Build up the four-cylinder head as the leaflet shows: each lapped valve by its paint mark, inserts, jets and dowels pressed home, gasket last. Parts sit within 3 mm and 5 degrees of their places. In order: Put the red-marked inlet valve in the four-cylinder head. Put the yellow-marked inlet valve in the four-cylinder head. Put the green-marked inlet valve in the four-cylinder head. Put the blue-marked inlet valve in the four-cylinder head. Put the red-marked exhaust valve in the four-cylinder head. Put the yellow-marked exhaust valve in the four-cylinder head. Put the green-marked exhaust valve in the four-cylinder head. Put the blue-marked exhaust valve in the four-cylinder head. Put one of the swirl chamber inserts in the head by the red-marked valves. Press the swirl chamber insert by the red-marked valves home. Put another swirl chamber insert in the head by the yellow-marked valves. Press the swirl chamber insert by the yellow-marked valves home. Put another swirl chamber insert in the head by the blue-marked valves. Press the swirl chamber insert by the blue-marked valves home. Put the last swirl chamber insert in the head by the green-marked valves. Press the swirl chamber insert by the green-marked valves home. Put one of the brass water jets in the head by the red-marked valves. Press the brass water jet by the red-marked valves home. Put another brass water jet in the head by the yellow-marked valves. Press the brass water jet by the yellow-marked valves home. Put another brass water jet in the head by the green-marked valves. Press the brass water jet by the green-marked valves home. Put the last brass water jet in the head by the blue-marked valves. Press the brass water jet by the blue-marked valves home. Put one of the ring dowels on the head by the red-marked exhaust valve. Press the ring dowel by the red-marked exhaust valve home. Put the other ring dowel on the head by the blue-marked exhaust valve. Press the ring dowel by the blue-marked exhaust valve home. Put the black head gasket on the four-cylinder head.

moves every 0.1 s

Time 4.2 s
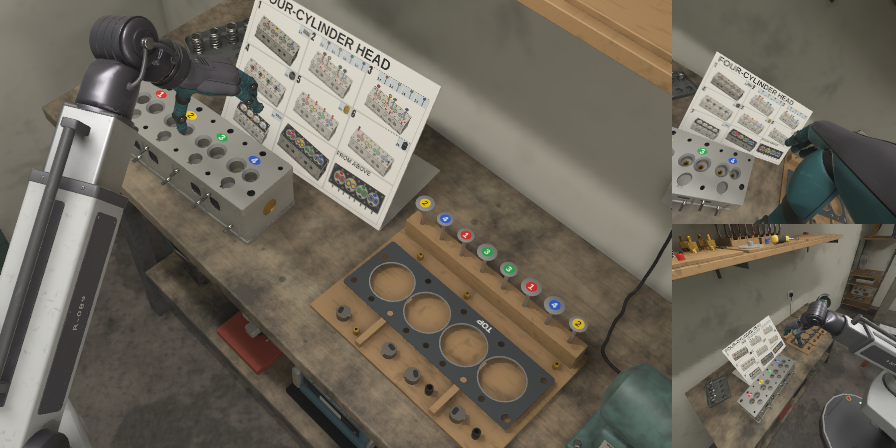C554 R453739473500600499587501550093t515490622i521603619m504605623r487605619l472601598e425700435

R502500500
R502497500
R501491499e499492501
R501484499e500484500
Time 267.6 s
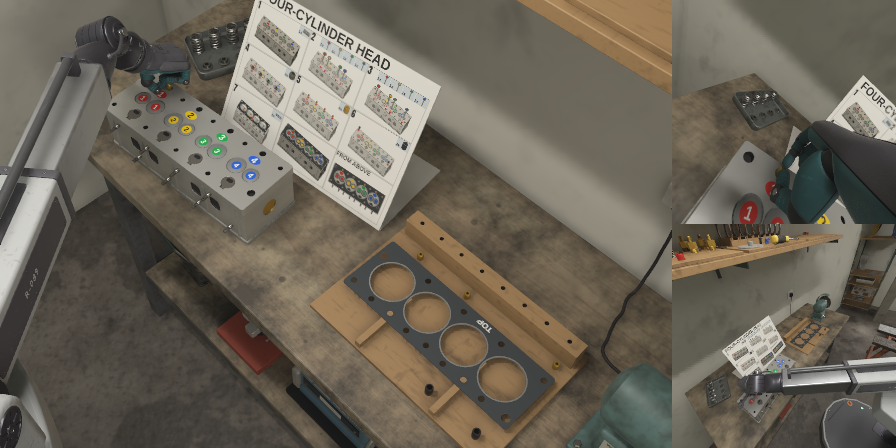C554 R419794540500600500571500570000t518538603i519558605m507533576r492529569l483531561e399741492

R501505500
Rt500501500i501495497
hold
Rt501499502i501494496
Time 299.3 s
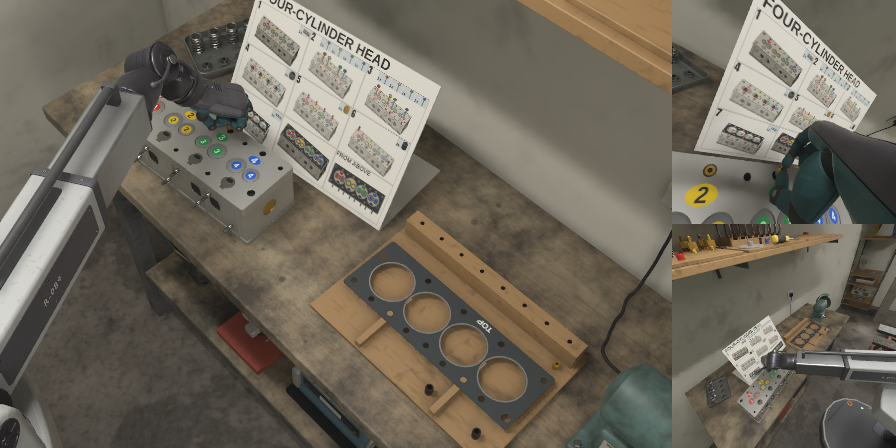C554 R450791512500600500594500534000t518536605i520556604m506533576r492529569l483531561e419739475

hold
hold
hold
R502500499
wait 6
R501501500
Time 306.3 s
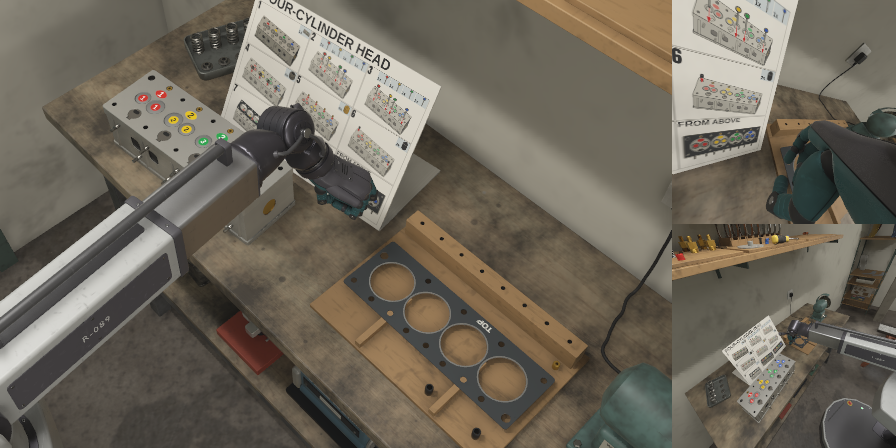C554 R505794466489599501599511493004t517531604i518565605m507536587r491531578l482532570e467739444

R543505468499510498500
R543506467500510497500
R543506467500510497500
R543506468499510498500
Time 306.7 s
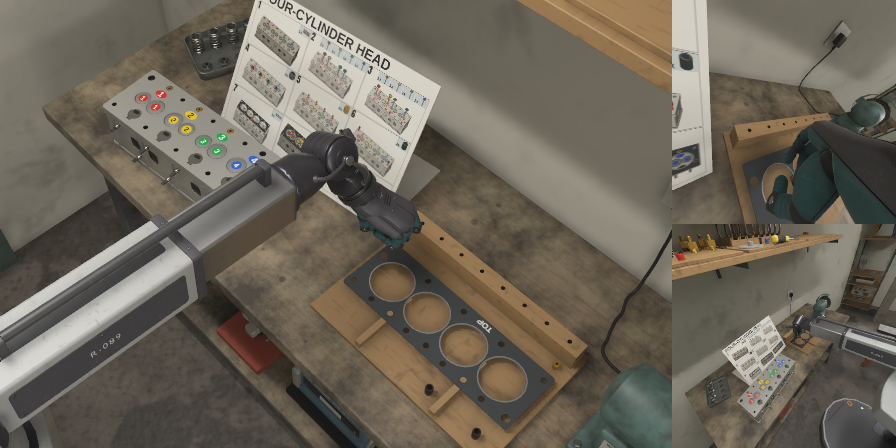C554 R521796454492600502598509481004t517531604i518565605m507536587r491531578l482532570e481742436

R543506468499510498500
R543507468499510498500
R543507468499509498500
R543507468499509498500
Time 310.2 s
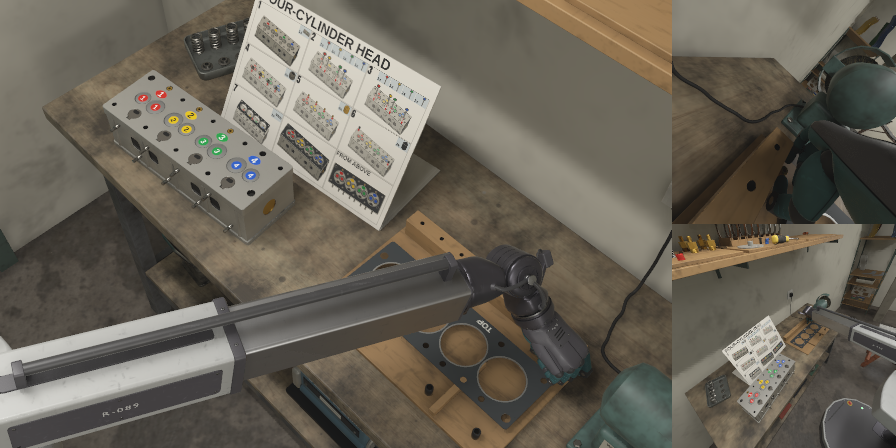C554 R589819404500600500577500436004t517531604i518565605m507536587r491531578l482532570e543763409

hold
Rt500502499i500496499
Rt500503500i500495499
Rt500503500
Rt500503500i501495499
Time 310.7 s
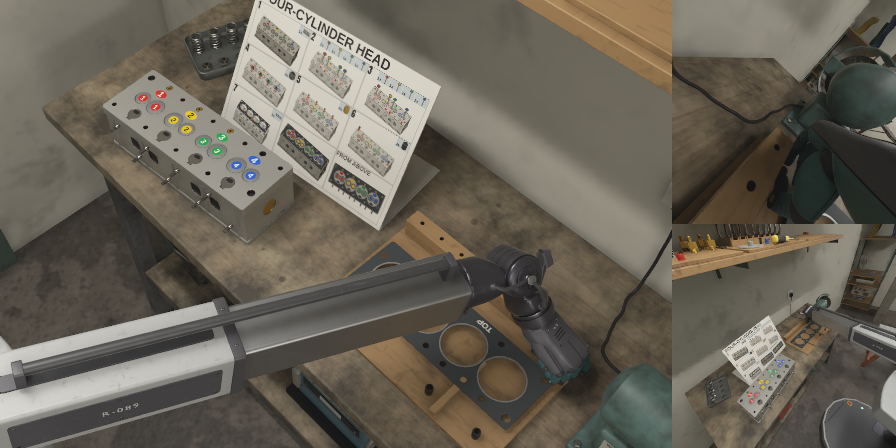C554 R589819404500600500577500436000t517533604i519561604m507536587r491531578l482532570e543763409

Rt500503500i501495499
Rt500503500
Rt500503500i500496499
Rt500500499i500499499
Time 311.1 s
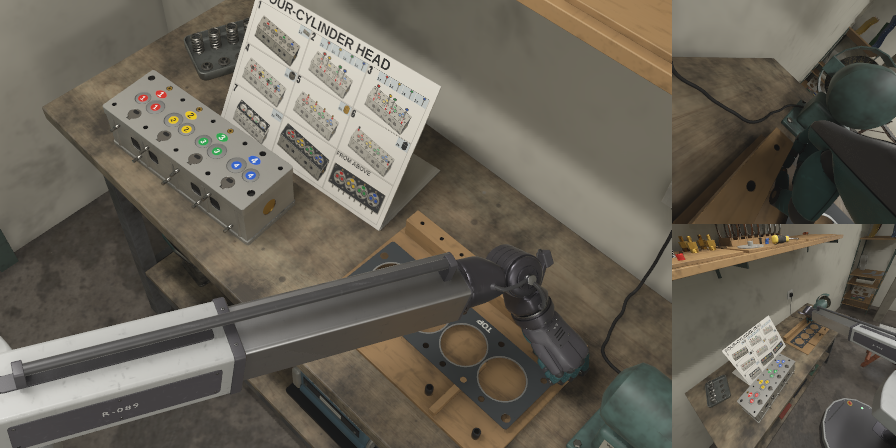C554 R589818404500600500577500436000t517536605i519556604m507536587r491531578l482532570e543763409

Rt501501498i501497498m500500498r500500497l500500499
Rt501502497m500498496r500499496l501499497
Rt500503498i500497499m500498496r500499496l501499496
Rm500498496r500499496l501499496
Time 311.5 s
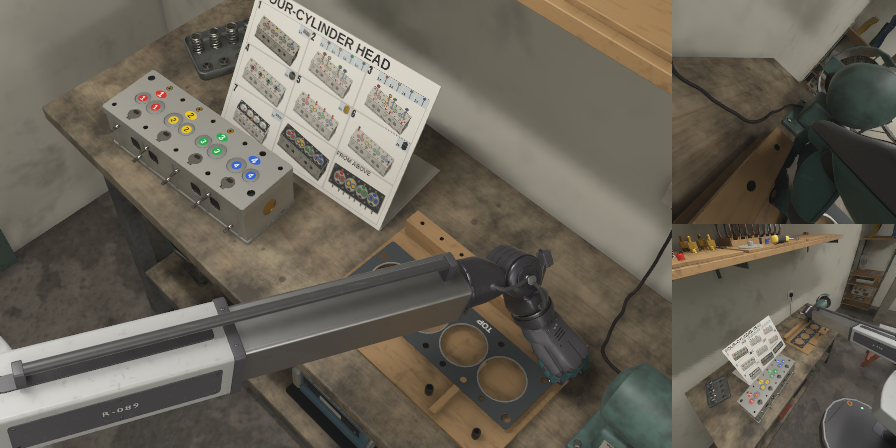C554 R589819404500600500577500436000t518536604i520556603m507535584r491531576l482531568e543763409

Rm500498496r500499496l501500497
Ri501496498m500499496r500499496l501500497
Rm500499496r500499496
R499497501
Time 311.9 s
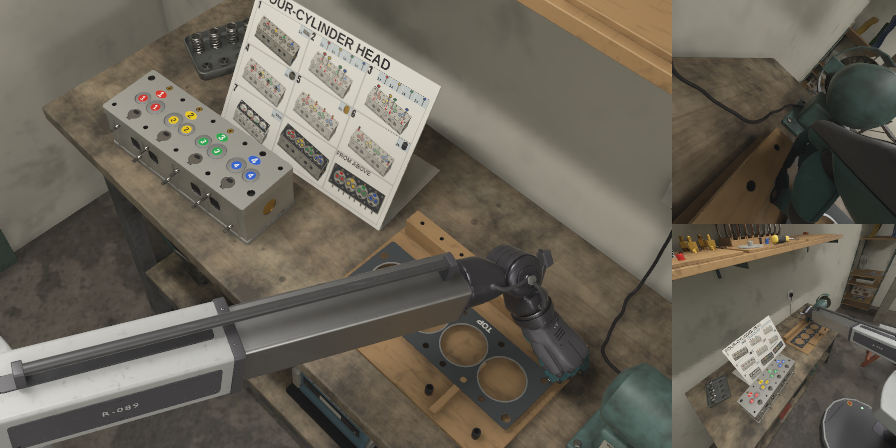C554 R589819404500600500577500436000t518537604i519556604m507533579r492529571l483531563e543763409

R497490501m500500497r500500497l501500499
R490484505500498500500
R477483512500495500500
R466484518500493500500m500500499r500500497
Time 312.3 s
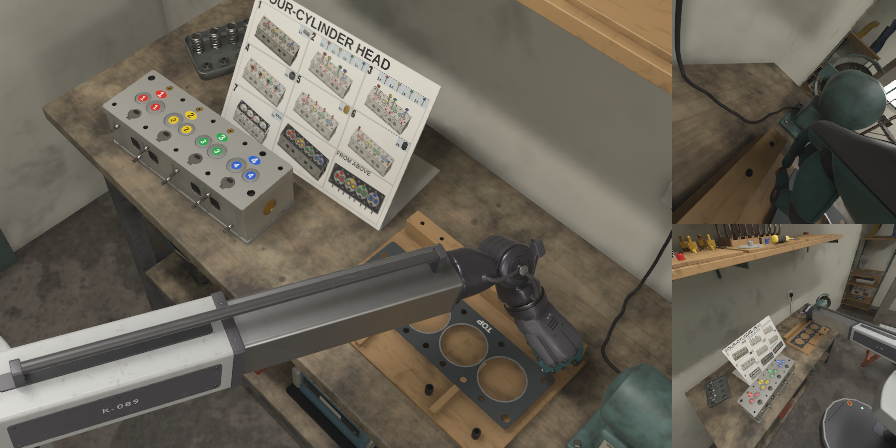C554 R586814405500600500578500437000t518537604i519556604m507533576r492529570l483531561e537758411

R459484521500491500500
R455485525500490500500
R454486526500489501500
R455488527500489501500
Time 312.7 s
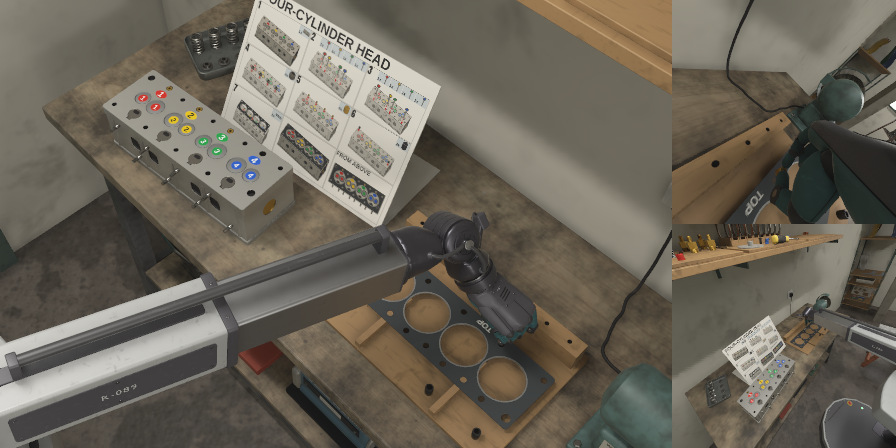C554 R568807415501600500586499449000t518537604i519556604m507533576r492529569l483531561e517752415

R455489528500489501500
R456489528500489501500
R456490529500488501500
R456490530500488500500
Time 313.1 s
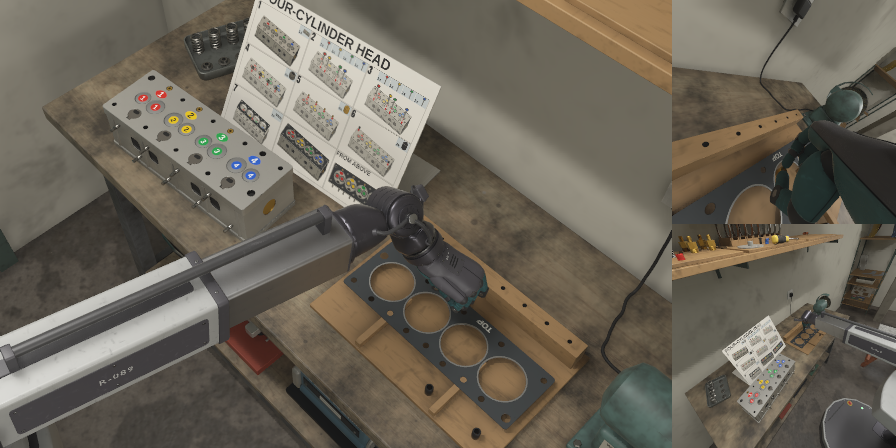C554 R548802427500600500593500464000t518537604i519556604m507533576r492529569l483531561e498748421

R457490531501488500500
R457491531501487501500
R457491531500487501500
R458492532500488501500
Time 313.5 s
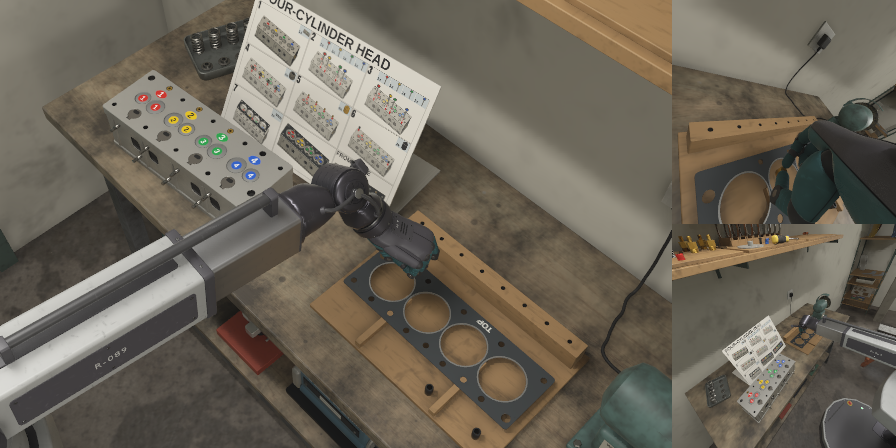C554 R527797442501600500599499484000t518537604i519556604m507533576r492529569l483531561e480744427

R459492533500488501500
R459492533500488501500
R459493534501487501500
R460493535501487501500
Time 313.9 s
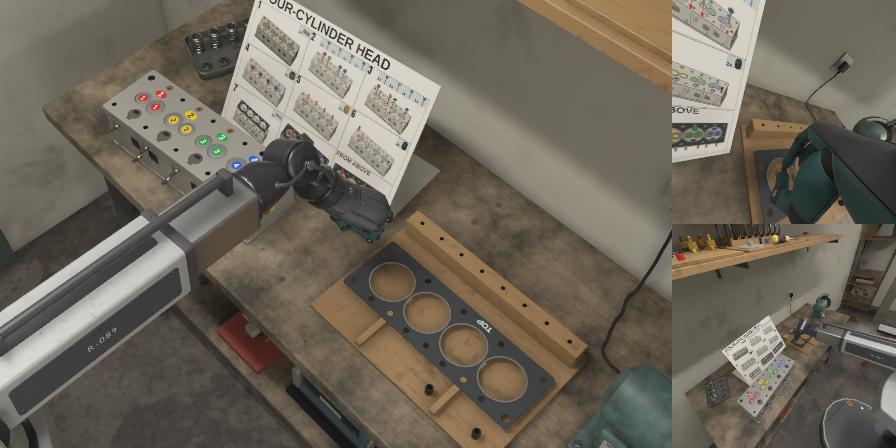C554 R509794457501600500600499502000t518537604i519556604m507533576r492529569l483531561e464741434

R460493535501488501500
R461494535500488501500
R461495536500488501500
R461495537501489501500
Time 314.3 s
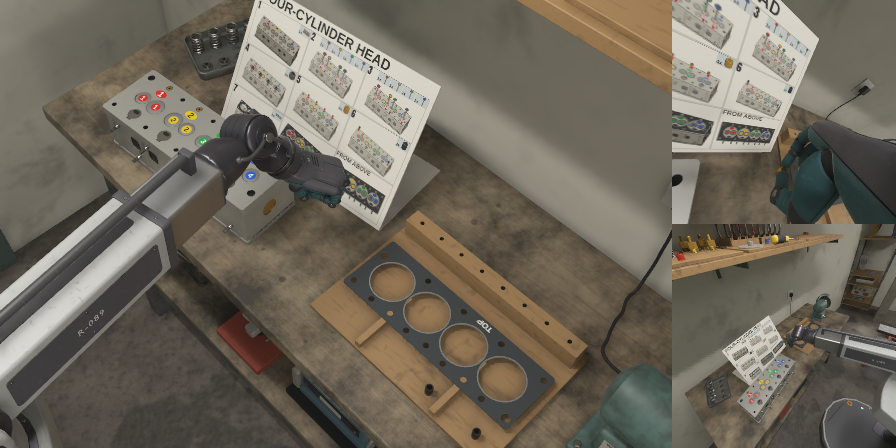C554 R491791472500600499598500520000t518537604i519556604m507533576r492529569l483531561e451739443

R462496537501489500500
R463497538501490500500
R464498538500490501500
R468499534500491501500
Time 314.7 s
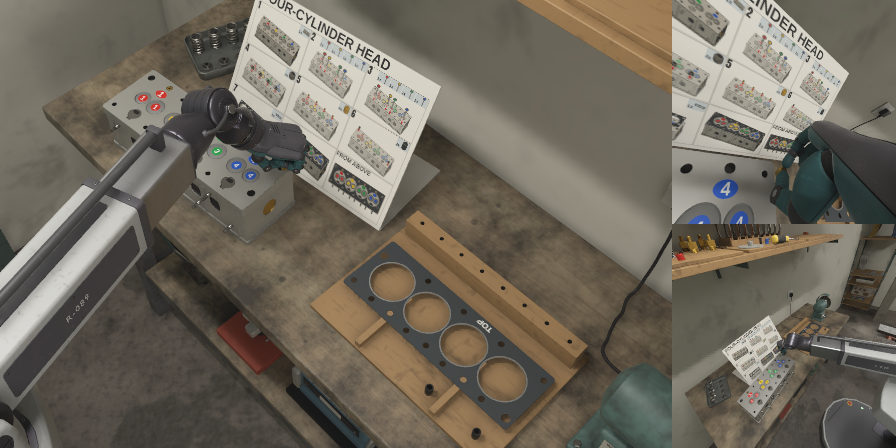C554 R474790489501600499594500535000t518537604i519556604m507533576r492529569l483531561e438738453

R475501528501493501500
R484503520501496501500
R492504511501497501500
R497503504
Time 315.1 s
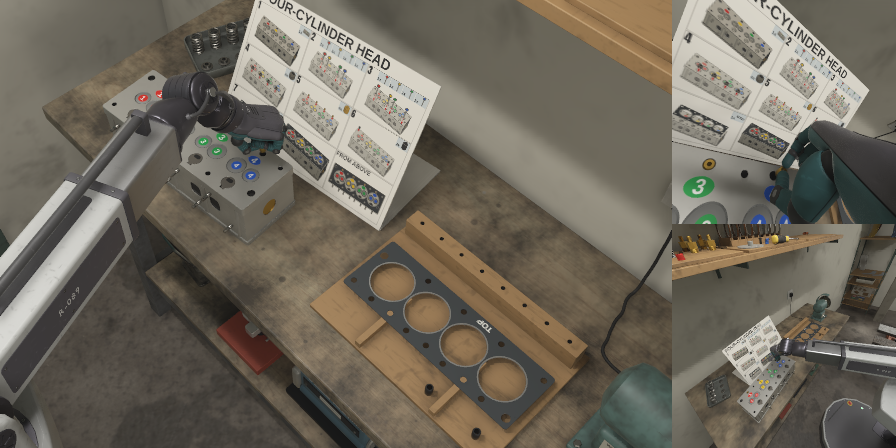C554 R466791498500600500591500542000t518537604i519556604m507533576r492529569l483531561e433739460

hold
R501500499500500500500
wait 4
R502500499
hold
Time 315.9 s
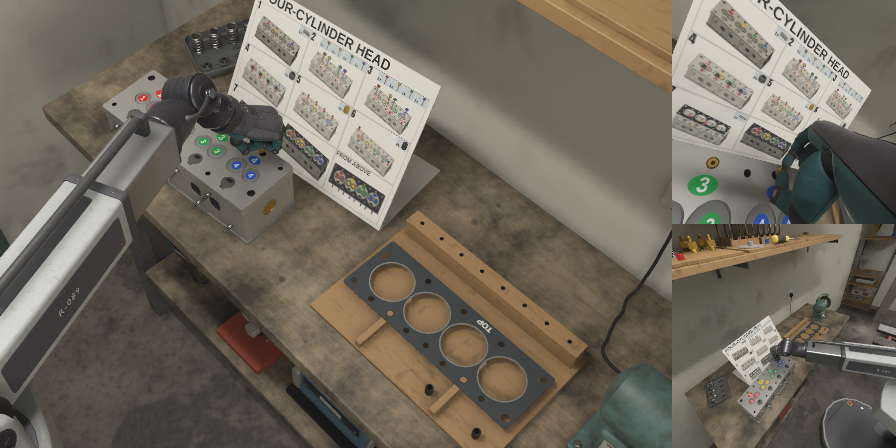C554 R466791498500600500591500542000t518537604i519556604m507533576r492529569l483531561e433739459

R502500500
hold
hold
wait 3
R501502499
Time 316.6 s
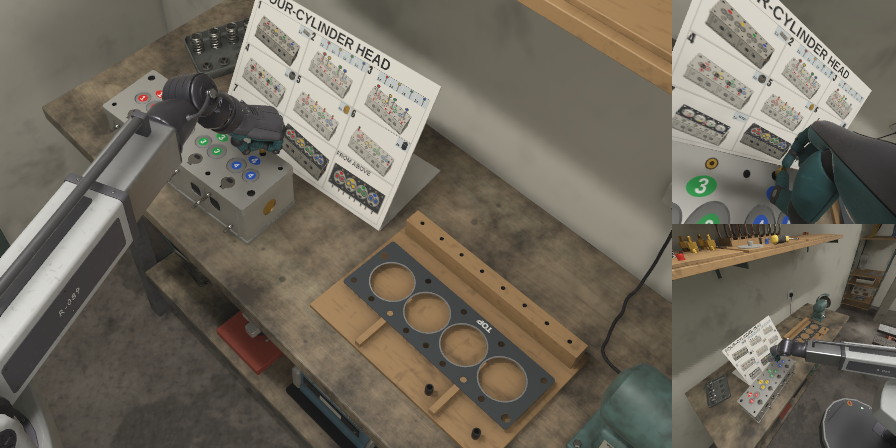C554 R466791498500600500591500542000t518537604i519556604m507533576r492529569l483531561e433739460

R501504499
R502504499
R502504499
R501504499
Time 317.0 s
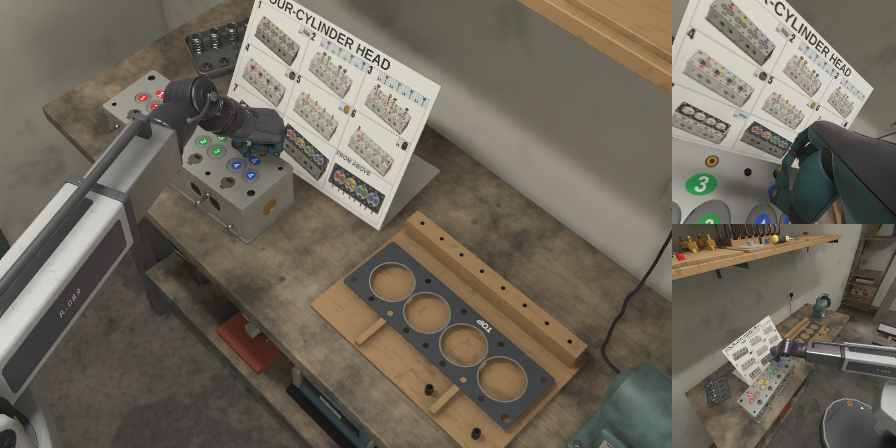C554 R466793498500600500591500542000t518537604i519556604m507533576r492529569l483531561e433741459

R501503500i501495497
R501503500
R501504500
hold
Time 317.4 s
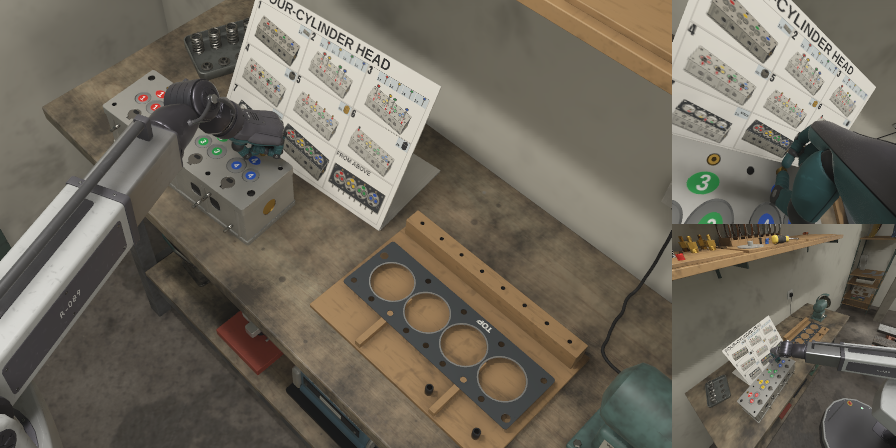C554 R466795498500600500591500542000t518537604i520556604m507533576r492529569l483531561e433742460

hold
hold
Rt500501499i500498498r500500499
Rt499500500i499500500r500500501l501500500
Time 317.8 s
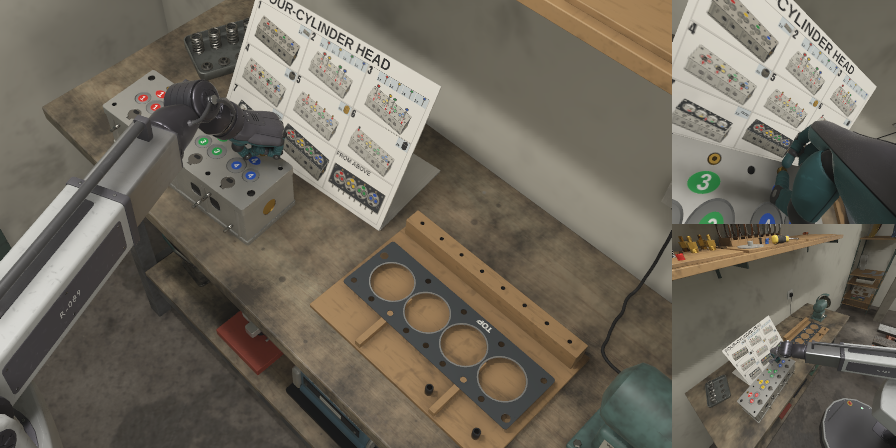C554 R466795498500600500591500542000t518537604i520557604m507533576r492529569l483531561e433742460

Rt500499500i500501500r499500500l499500500
Rr500500499l499500500
Rt500498500i500502501m500500501r500500499l500500501
Rt500495500i499506501m500501506r500501503l500501502
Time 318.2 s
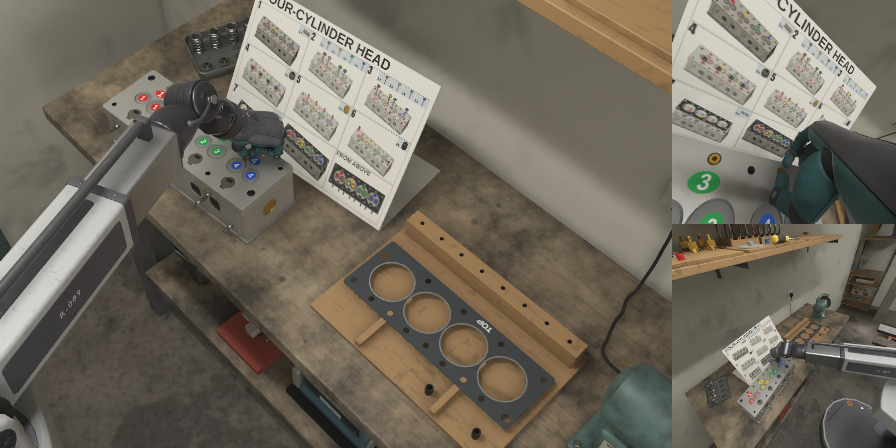C554 R466795498500600500591500542000t517535604i519558604m507533576r492529569l483530561e433742460

Rt500495500i499507501m500502508
Rt500497500m499503508l500500506
Ri499502500m499502505r499501506l500501508
Rr500501503l500500505
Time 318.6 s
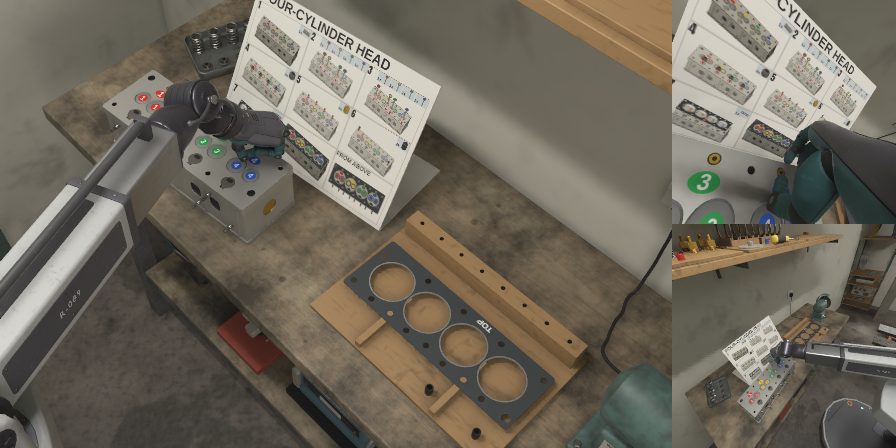C554 R466795498500600500591500542004t517531604i518564605m506536585r491531575l482531567e433742460

R501498499500500501500m500501502r500501503l500501503
R500494498499500502500r500500502l500501502
R499493497498500504500
R497495497497500507500l500501502
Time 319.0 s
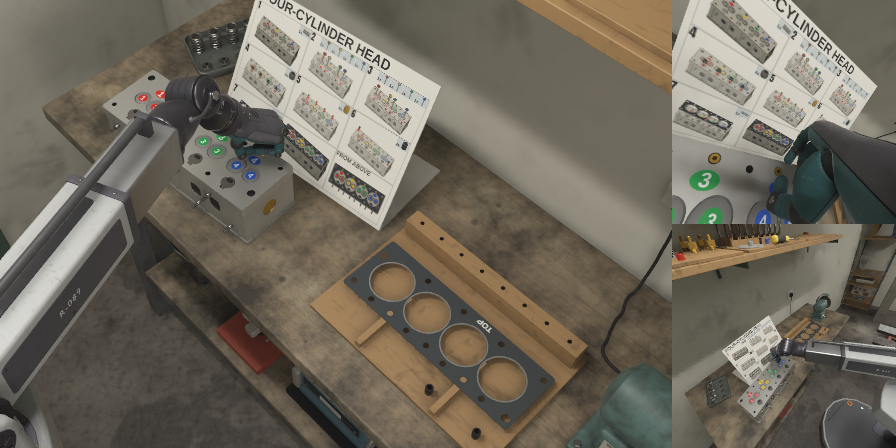C554 R465793497496600498591505542004t517531604i518564605m506536586r491531578l482532570e434740460

R496498496496500509500
R496499496495500509500
R497501496496500507500
R499505498
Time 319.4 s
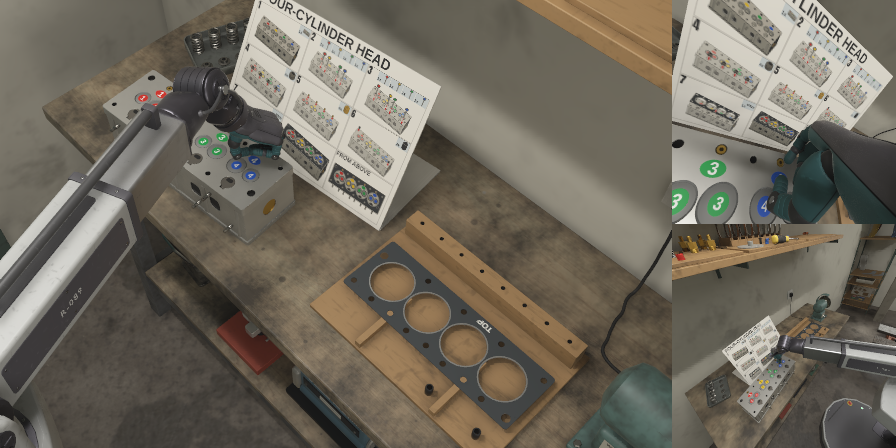C554 R463793496485599493590516541004t517531604i518564605m506536586r491531578l482532570e437737461

R500509499
R501511500
R501511500
R501512499500500501500
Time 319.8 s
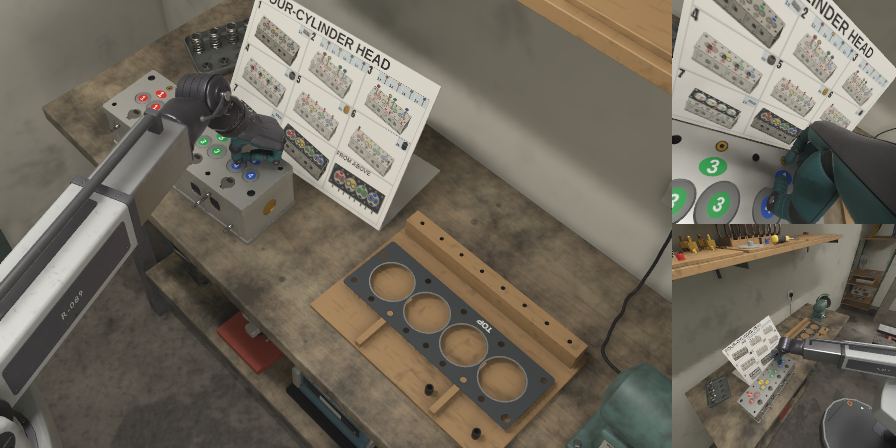C554 R463796496485599493590516541003t517531604i519562601m506536586r491531578l482532570e437740461

R500512499i499502503
R499511499i499504505
hold
Ri498505507
Ri498506508
Ri498507509
Ri497508509
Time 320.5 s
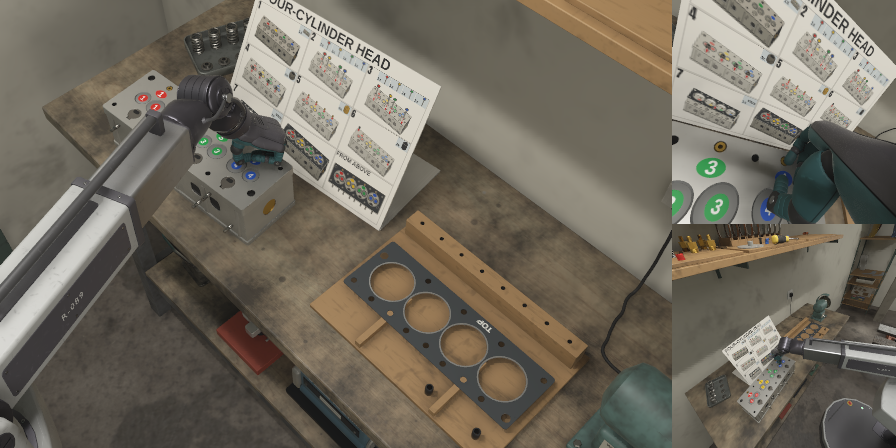C554 R464797496485599494590516541002t517531604i519560601m506536586r491531578l482532570e438740461

R498507499t500501500i499504505
R497500499t500504499i499501503m500499498r500500498l501500499
R498494499i500500502m500498496r500499496l501499496
R499488499i500498501m500498496
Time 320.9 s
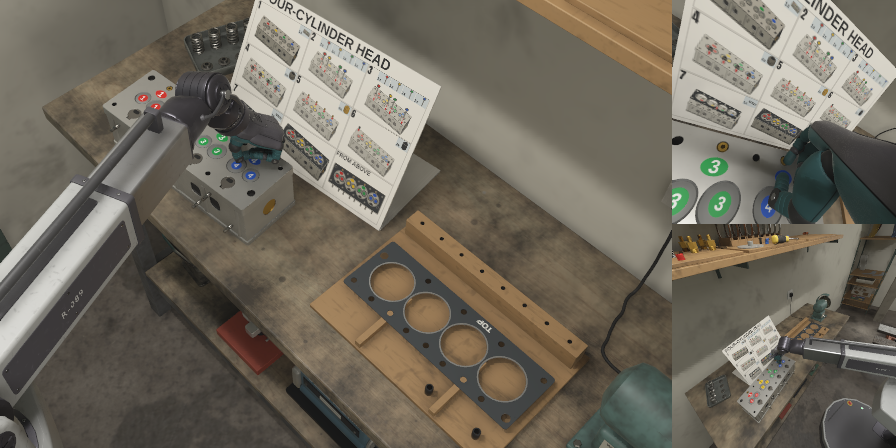C554 R463795496484598493589517541000t517535603i519561604m506535584r491531576l482532568e437739461

R500486499t500499500i500500501m500501502r500500501l500500502
Rt500499501i500501501l500501502
Rr500501502l500501502
Rl500501502
hold
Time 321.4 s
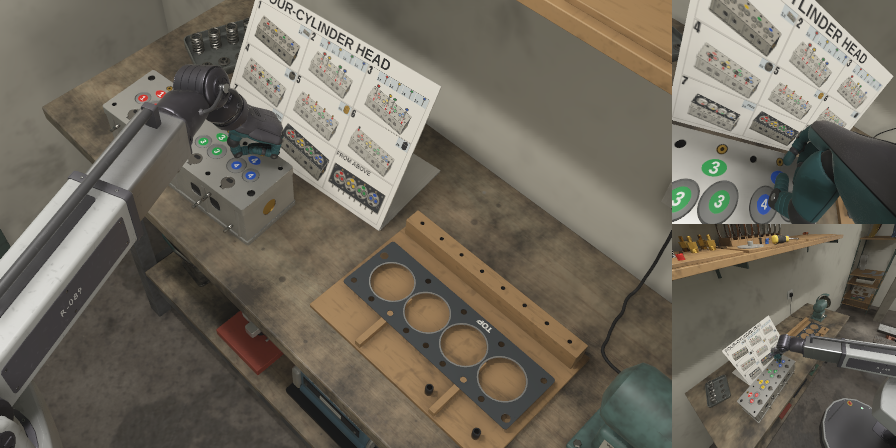C554 R463792496484598493589517541000t517534604i519562605m506536587r491531578l482532570e437736461

Rt500499501i499502502m500500501
Rt501492508i499511510m499503509
Rt502477516i499525515m498521527
Rt498468516i502534512m499551535
Rt498466510i505530505m501560526
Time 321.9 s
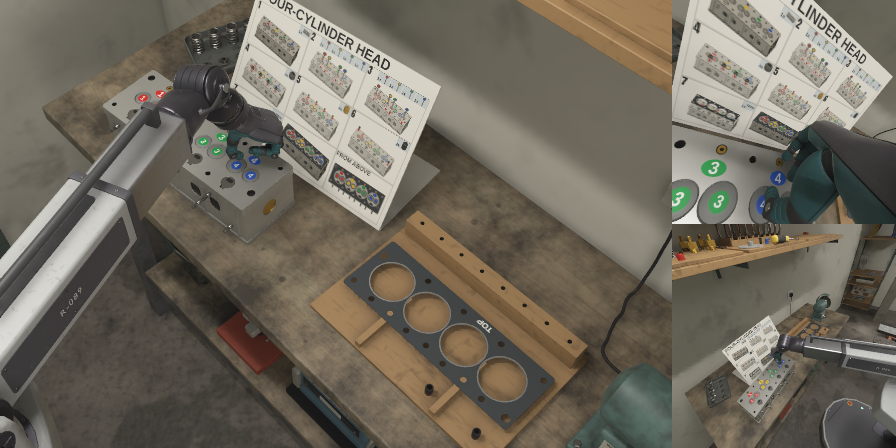C554 R463791495484599493589517541038t518514619i518577619m504556613r492531578l482533570e437736461

Rt497478503i504523501m501540511
Rt499489500i504512498m502523502
Rt500495499i502504499m502525501
Rt499497499i502503499m502528500
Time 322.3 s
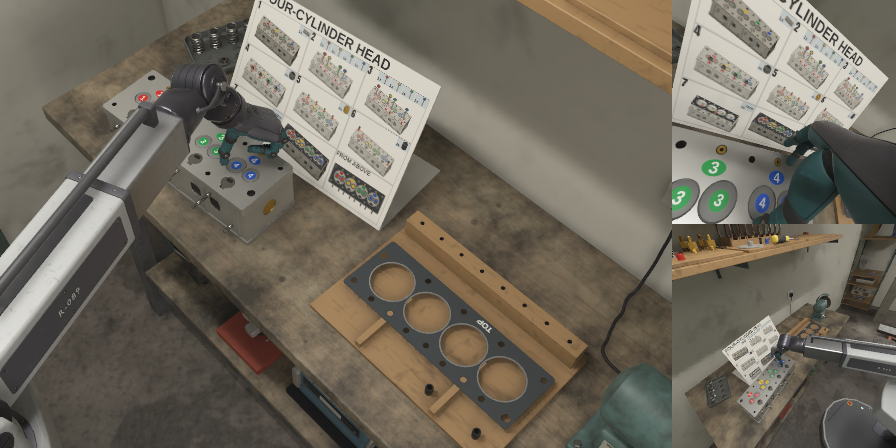C554 R462790495485599493590516541083t516492622i523602620m505578622r492531578l482533570e437735461

Rm502531500
Rt499499500m502533498
Rm501534497
R502506500t500503501i500498501m501508501
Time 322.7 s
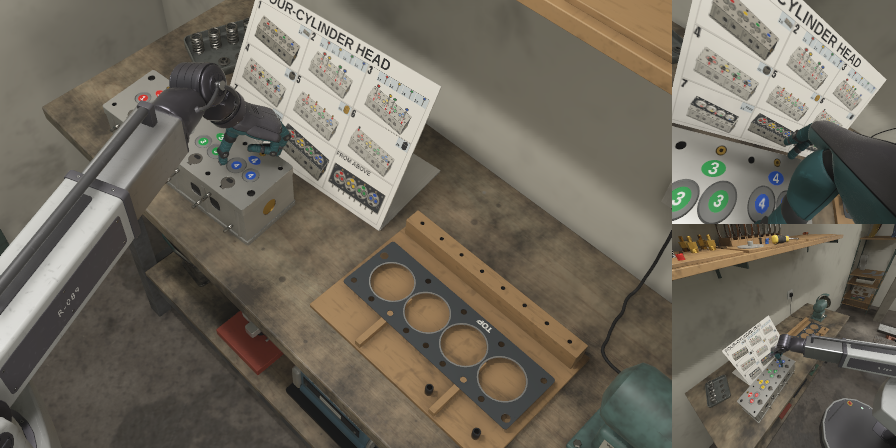C554 R462790495486599493590516541092t515490622i524604619m506589623r492531578l482533570e436736461

R503498499t500507500i500495501m500490500
R503487495t500510500i500492502m499485501
R509488486500499500500t500511500i500491503m499491500
R517492477500497499500t500511500i500493502m500493500
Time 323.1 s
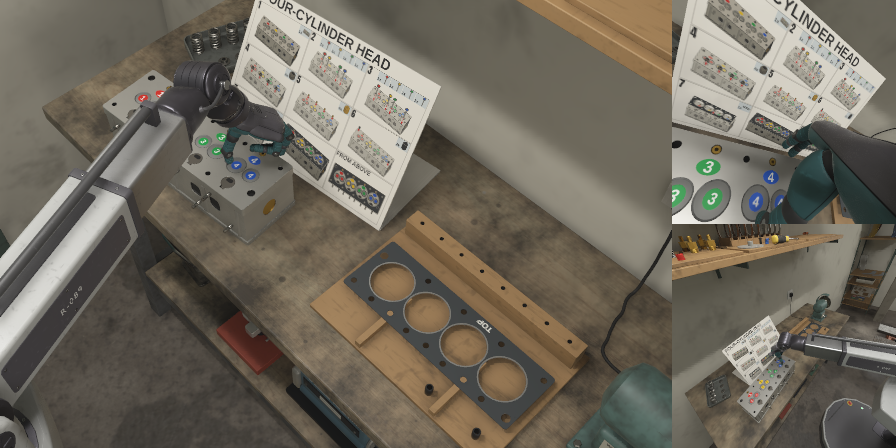C554 R463789494484599493589517542083t515498622i524597621m507594623r492531578l482533570e438733459

R525496467500496499500t500511500i500492502m500490500
R530499460500496498500t500510500i500491501m500489500
R532502456500496498500t500508500i500490501m500489500
R532503456500495498500t500506500i500489500m500489500
